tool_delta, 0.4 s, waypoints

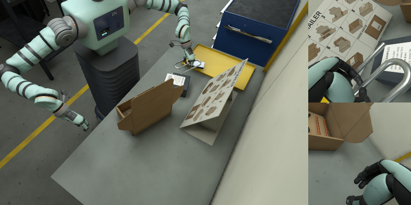R -325 791 428, -1 100 0, 91 1 -41, 25, tips 12 20 105, 18 58 105, 3 59 105. L 208 827 865, -2 100 5, -61 -5 79, 1, tips 14 -27 90, 16 -43 92, 6 -37 53. Base. Camera 1773, 0 81 58, 100 -1 0

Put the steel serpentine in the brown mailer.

R499500500500500500501t500500500i500500500m500500500 L642485489499500508499t501491496i502510493m500500500 B500500500
